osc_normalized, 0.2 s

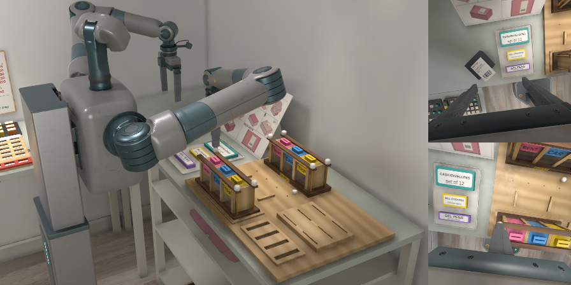R 492 118 170, 0 0 -100, 1 -100 0, 0. L 455 445 269, 0 0 -100, 0 -100 0, 128. Base. Camera -306 -1423 1040, 41 80 -45, 89 -46 -1

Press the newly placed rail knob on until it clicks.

[0.001, 0.000, -0.028, 0.000, 0.000, 0.000, 0.99, 0.000, 0.000, 0.000, 0.000, 0.000, 0.000, -1.00, 0.000, 0.000, 0.000]
